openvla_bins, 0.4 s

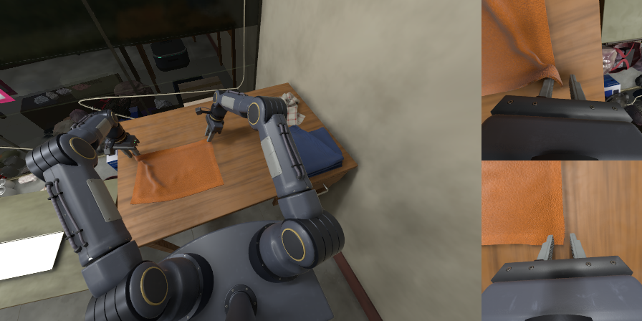R -166 -122 903, -41 62 67, -36 -79 51, 32. L -507 -25 841, 0 56 83, -100 -2 2, 30. Base. Head -17 57. Camera 1505, 0 -54 -84

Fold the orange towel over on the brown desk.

135 116 128 129 128 128 74 111 128 125 132 131 132 82 128 128 128 128 128
